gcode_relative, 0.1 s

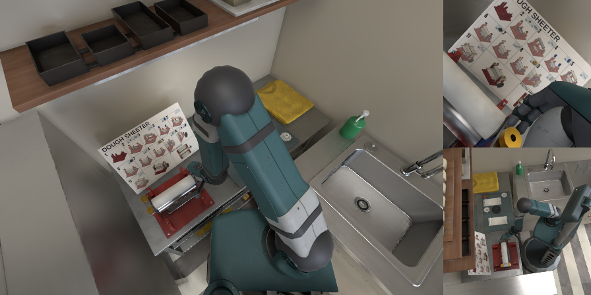R 343 283 184, 0 0 -100, 74 68 0, 31, tips 15 24 124, 24 70 125, 6 70 125. Base. Camera 9 174 971, 53 1 -85, 1 -100 0

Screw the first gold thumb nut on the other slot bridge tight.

G91 G1 X6.0 Y-4.9 Z0.0 A0.0 B0.0 C-1.0 S29.9
